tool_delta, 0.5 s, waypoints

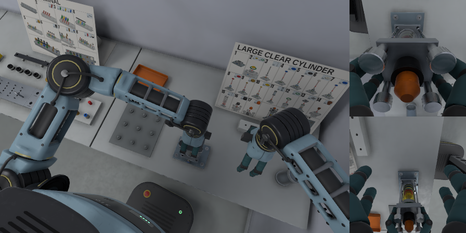R 196 620 133, 0 100 0, -35 0 -94, 100, tips 18 -58 131, 19 58 131, -19 58 131, -19 -58 131. L 31 700 192, 0 100 1, 35 -1 94, 69, tips 18 42 131, 19 -43 131, -19 -43 131, -19 42 131. Base. Camera 886, -4 93 38, 100 5 0

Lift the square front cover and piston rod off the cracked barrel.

R500500500500500500501i500500500m500500500r500500500 L500500496500500500485t500468493i500550484m500550483r500452484 B500500500
